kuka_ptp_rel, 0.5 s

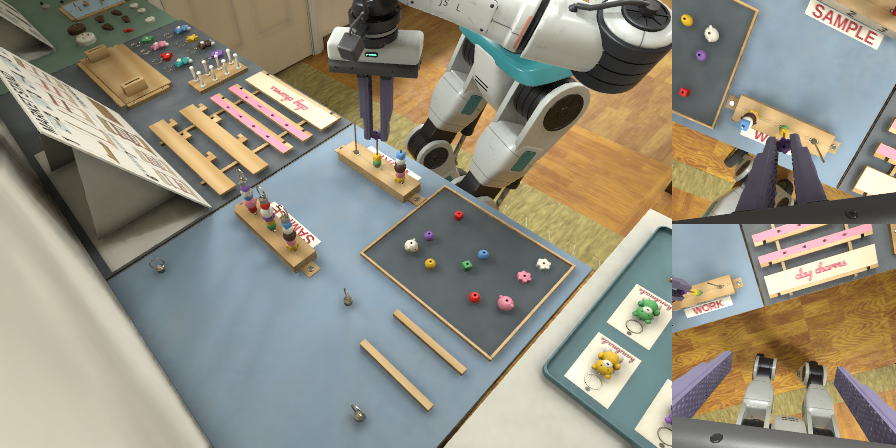R joints 105 0 -78 88 104 -102 90, 367 68 262, 0 0 -100, 0 -100 0, 128. L joints 63 56 -57 106 79 -104 102, 443 293 101, -1 -1 -100, 84 -54 0, 16. Torso joints 345. Base. Camera 650 843 565, -13 -63 -77, -95 30 -8

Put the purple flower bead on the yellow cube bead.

L: PTP_REL {A1 -4.04, A2 0.06, A3 -1.48, A4 -0.56, A5 -3.30, A6 4.42, A7 -0.90}
L: GRIP(10.5)
